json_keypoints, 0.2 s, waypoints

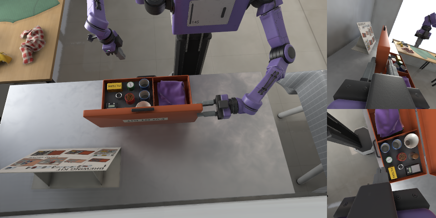R 257 -420 258, 4 30 -95, 99 -11 0, 1. L 555 -90 255, -1 -99 -14, -99 0 13, 34. Base. Camera 916 -259 1111, -40 2 -92, 7 100 -1
{"right": {"points": [252.7, -455.9, 372.5, 246.7, -419.0, 258.0, 267.3, -421.4, 258.0]}, "left": {"points": [556.9, 28.4, 272.6, 528.5, -90.4, 258.9, 581.8, -90.2, 251.9]}, "base": [0.0, 0.0, 0.000]}

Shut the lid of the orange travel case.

{"right": {"points": [252.4, -456.0, 371.5, 244.3, -418.0, 257.2, 269.6, -421.0, 257.3]}, "left": {"points": [512.7, 28.8, 276.5, 487.6, -90.1, 257.4, 540.8, -89.9, 261.1]}, "base": [0.2, 0.0, 0.000]}
